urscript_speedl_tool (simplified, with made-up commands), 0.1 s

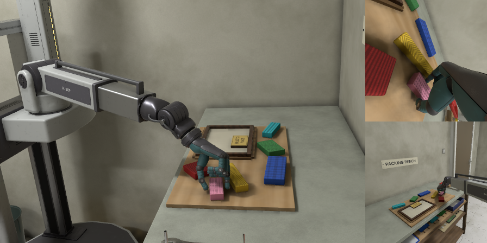R 51 540 1016, -3 90 -43, 100 0 -6, 25, tips 15 17 122, 16 78 123, 6 36 87, -9 31 78, -19 32 70. Base. Camera 575, -3 32 95, 100 8 0

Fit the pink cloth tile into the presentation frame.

speedl(in_tool([0.000, 0.000, 0.000, 0.00, 0.00, 0.00]), a=5)
rq_move(187)
set_thumb([0.001, -0.043, 0.000])
set_index([0.000, 0.000, 0.000])
set_middle([0.000, 0.000, 0.000])
set_ring([0.000, 0.000, 0.000])
set_little([0.000, 0.000, 0.000])
set_base([0.000, 0.000, 0.00])
